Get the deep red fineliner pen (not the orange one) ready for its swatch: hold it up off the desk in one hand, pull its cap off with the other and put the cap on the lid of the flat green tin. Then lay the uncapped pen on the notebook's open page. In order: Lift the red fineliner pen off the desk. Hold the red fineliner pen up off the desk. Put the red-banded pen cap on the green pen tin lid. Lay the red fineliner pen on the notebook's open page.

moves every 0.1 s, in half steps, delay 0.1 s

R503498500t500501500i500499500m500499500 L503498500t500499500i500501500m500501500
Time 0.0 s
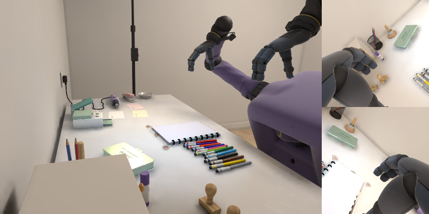C516 R543526499500600500405500469082t517489604i526592607m507592607e570526569 L573520404500600500595500531083t517511604i526408607m507408607e626507348

R503500498500498500500t500504501i500495500m500495500 L502498499501502502500t500489501i500512500m500512500
R503504493500494500500 L502498499501508502500
R501510487500486500500t500508501i500495500m500495500 L499498498503516505500t500485501i500511500m500511500
R500518480500480500500t500507501i500495500m500495500 L496498498506526508500t500487500i500511500m500511500
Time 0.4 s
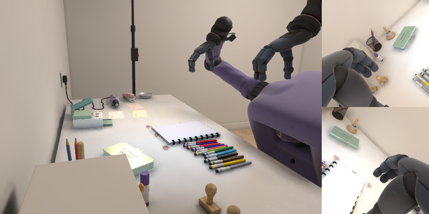C516 R543527498500600500406500466079t517492605i526588607m507588607e570526569 L573520404499600501596500527067t517501605i526418607m507418607e627507347

R499526474500474500500t500506500i500495500m500495500 L497498495505532511500t500487500i500512500m500512500
R499530471500470500500t500505500i500495500m500495500 L495498493505532511500t500494500i500511500m500511500
R501530470498468501500t500504500i500495500m500495500 L495500496507534510500t500495500i500505500m500505500
R501530470498468501500t500505500i500495500m500495500 L493500497507536510500t500499500m500501500
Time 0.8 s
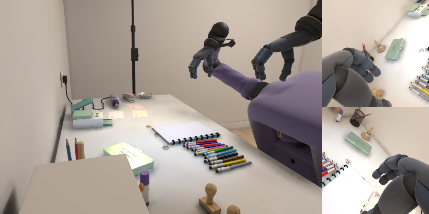C516 R542534493500600500415500447066t517501606i526582607m507582607e568530569 L571520403493600506600507505042t517489606i526431607m507431607e627513341

R499530471500470500500t500505500i500495500m500495500 L495500496507536510500t500494499i500503499m500501499
R499530471500470500500t500505500i500495500m500495500 L495500496507534510500t499500500i500502500m500501500
R501530470500468500500t500505500i500495500m500495500 L494498495507534510500t500496500i500505500m500503500
R499530471500468500500t500504500i500495500m500495500 L494498495507534510500t500501500i500501500m500501500e502536479
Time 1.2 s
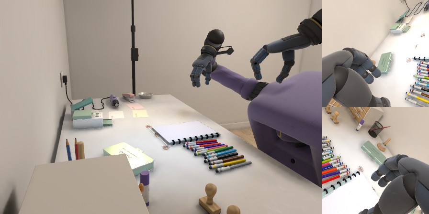C516 R542542486500600500432500427053t517507606i526575607m507575607e565535569 L569520402488598515596516476037t517486605i526433607m507433607e627523334

R499530471500470500500t500504500i500495500m500495500 L495500496508534511500e500534483
R499532471500470500500t500504500i500495500m500495500 L495500496507534513500i500499500m500499500
R500532468498468501500t500504500i500495500m500495500e486512488 L493500497505534511500i500499500m500499500
R498530470498468501500t500504500i500495500m500495500 L493500497507536510500
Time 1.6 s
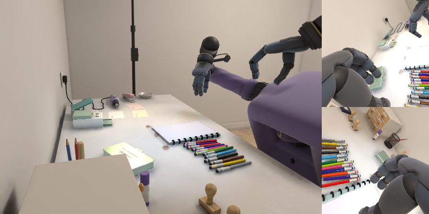C516 R541548480500600500448500414044t517511606i526570607m507570607e563537567 L567521402485596523586524455037t517486605i526434606m507434606e628528332

R499530471500470500500t500504500i500495500m500495500 L493498497507536510500
R499530471500470500500t500504500i500495500m500495500 L494500495507534510500
R499530471500468500500t500504500i500495500m500495500 L493500497507534510500
R499530471500470500500t500504500i500495500m500495500 L493500497507536510500
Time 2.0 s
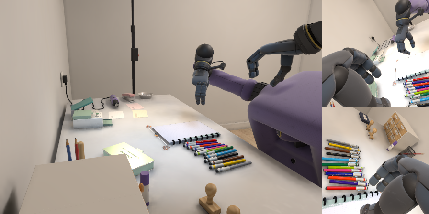C516 R541556472500600500473500404032t517515606i526563607m507563607e558541563 L565521401486593533567534434038t517486605i526433606m507433606e624537330

R499530471500470500500t500504500i500495500m500495500 L493500497505536511500
R499530471500468500500t500504500i500495500m500495500 L493500497505534511500
R499530471498468501500t500504500i500495500m500495500 L493498497507534510500e477520509
R499530471498470501500t500504500i500495500m500495500 L493498497507536510500
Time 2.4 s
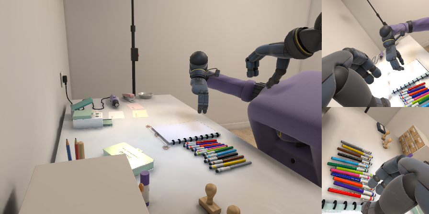C516 R540563467501600500494500400023t517519606i526558607m507558607e555544559 L563521401488591540548541422038t517486605i526433606m507433606e620542331

R500530473501470502500t500505500i500495500m500495500 L493500497505536511500
R499532471501468502500t500505500i500495500m500495500 L493500497507534510500
R499530471500470500500t500505500i500495500m500495500e481514467 L493500497507532510500
R500526476500472500500t500505500 L493500497505532511500
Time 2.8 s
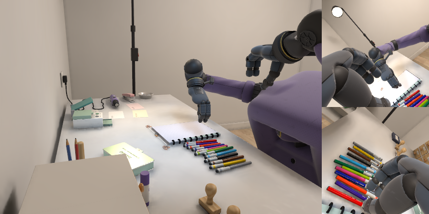C516 R539571460500600500520500402010t517525606i526551607m507551607e549548550 L561521400493587548520549415038t517486605i526433606m507433606e612546335

R500518480500478500500t500505500 L496498498504528509500
R501512487500486500500 L497498500503518505500
R503506493t500504499i500497499m500498499 L500498500502510503500
R503500498500498500500t500501500i500499500m500499500
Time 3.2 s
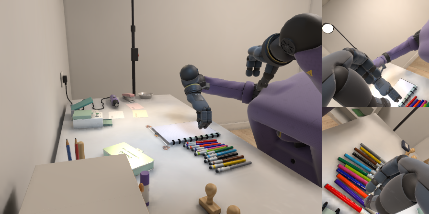C516 R539574456500600500531500405003t517530606i526549606m507549606e547550546 L560521400497586552505552415038t517486605i526433606m507433606e608548339

Rt499501500
Ri500501500m500501500
R501498502
Rt500501500
hold
R503496500 L504494502
hold
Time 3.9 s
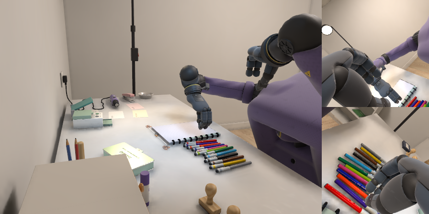C516 R539575456500600500531500405002t517531606i526549606m507549606e547550546 L560521400497586552505552415038t517486605i526433606m507433606e608548339

hold
R501496502 L503498500
hold
R501500502
R501518502
R502536503
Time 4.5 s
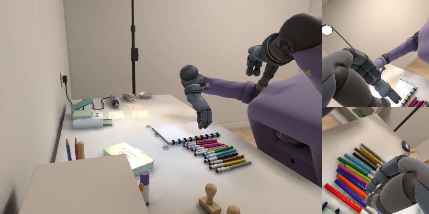C516 R539575457500600500531500405002t517532606i526549606m507549606e547551547 L561521400497586552505552415038t517486605i526433606m507433606e608548339

R500550503498498501500
R498554504
R500542503
R501526502t500494500i500505500m500505500
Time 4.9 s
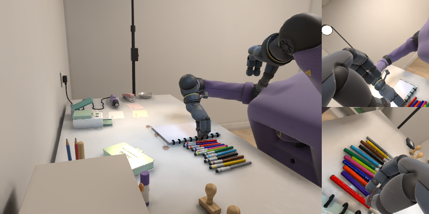C516 R539586457500600500532500405002t517532606i526549606m507549606e548557548 L560521400497586552505552415038t517486605i526433606m507433606e608548339

R503512498
R503504498
R503500498m500503500
R503502498
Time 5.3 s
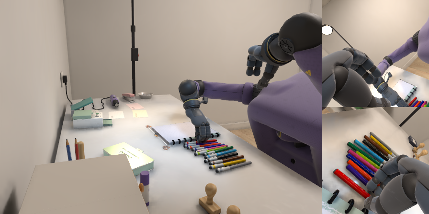C516 R539589457500600499532499405010t517527605i526553606m507553606e548558548 L561521400497586552505552415038t517486605i526433606m507433606e608548339

R502504499m500503501
R503506500
R502512503i500502501e499500498
R501516504m500504502
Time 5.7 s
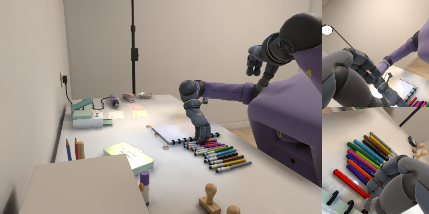C516 R539589457499600499532499405010t517527605i526553606m507553606e548557549 L561521400497586552505552415038t517486605i526433606m507433606e608548339

R501512504m500504502
R501506504t500499500i500499500m500500501
Rt500503500i500495500m500495500
hold
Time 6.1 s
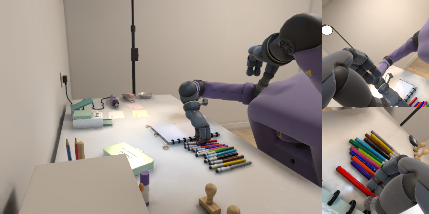C516 R539590457500600499532499405011t517528605i526555607m507555607e548558549 L561521400497586552505552415038t517486605i526433606m507433606e608548339

Ri500495500m500495500
Rt500499500i500499500m500499500
Rt500503499i500498499m500499499
Rt500507498i500496498m500498499
Rt500508498i500495498
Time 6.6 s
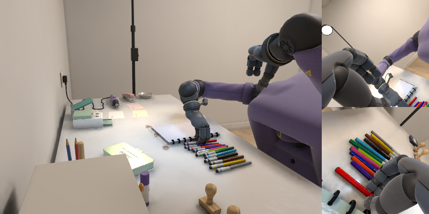C516 R539590457500600499532499405007t517528605i526551606m507551606e548558549 L561521400497586552505552415038t517486605i526433606m507433606e608548339

hold
Ri500495498m500497499
Ri500494498
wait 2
R501502502 L502500503
R501496502 L501504504
R503480500 L500508507
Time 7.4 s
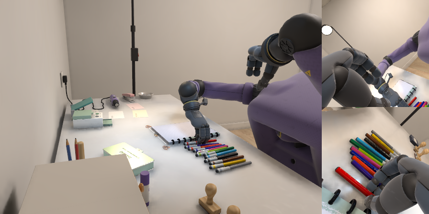C516 R539590457500600500532500405005t517530605i526550606m507550606e548557549 L560522400497586552505552415038t517486605i526433606m507433606e608548339

R502458499 L501512509
R504436492497500500500t501508498 L503514510
R506422484494502499500 L503516510499500498500
R509422464486508498500 L501518512
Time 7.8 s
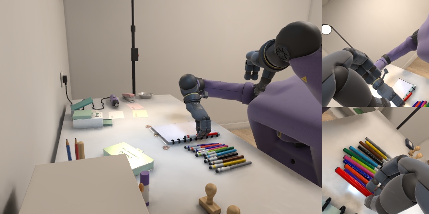C516 R539581456500600498532498405005t517530605i526550606m507550606e547555548 L560525402497586552505552415038t517486605i526433606m507433606e608550339

R513424442478512496500e491478470 L502518513
R515432428474514494500e490482465 L501516512
R517434424471514494500e490486463 L501516512
R517434421469514495500 L501516512
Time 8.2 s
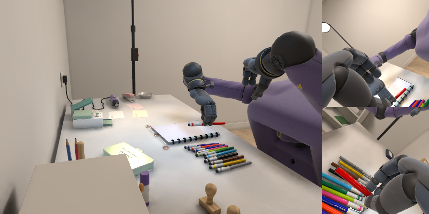C516 R541565443503598482523482404005t517530605i526550606m507550606e546549542 L560529405497586551505551414038t517486605i526433606m507433606e608553338

R517434421469514495500 L501518512
R518434418468516493500 L499518513
R517436421469516495500 L500520514
R515446435475512496500e496484464 L501526519e502514499
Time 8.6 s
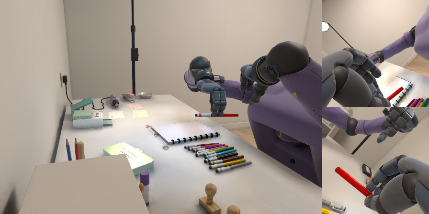C516 R545551424504591460511460409005t517530605i526550606m507550606e544546533 L560533407497586551505551414038t517486605i526433606m507433606e608555338

R511460453480508497500 L501534522
R507478475489506498500 L501538526
R503490490 L499538526
L500528520
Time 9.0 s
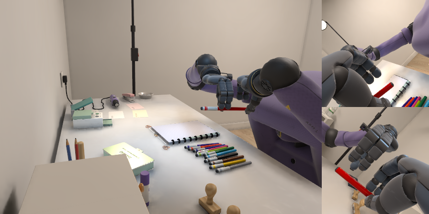C516 R547544415503586449505449414005t517530605i526550606m507550606e543543527 L559542412498586551505551414038t517486605i526433606m507433606e608560338

L502516513
L503506508
L502500503
hold
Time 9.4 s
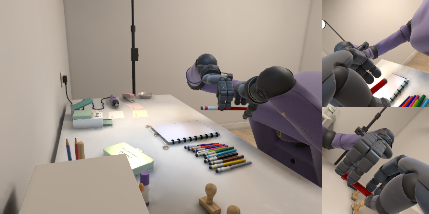C516 R546544415503586449505449414005t517530605i526550606m507550606e543543527 L560545414497586551505551414038t517486605i526433606m507433606e608562338

hold
L500498503t500495500i500505500m500505500
L499498506
L499498508498498501500i500505500m500505500
L501496509t500497500i500505500m500505500
L502496506t500497500i500504500m500504500
